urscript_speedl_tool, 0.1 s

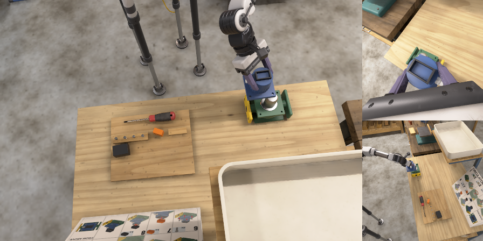R 190 822 428, 46 79 -42, -68 1 -73, 67. Base. Camera 995, -9 94 33, 100 9 0

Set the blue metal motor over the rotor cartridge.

speedl(in_tool([0.042, -0.006, 0.034, -0.06, 0.00, -0.05]), a=5)
rq_move(124)
set_base([0.000, 0.000, 0.00])
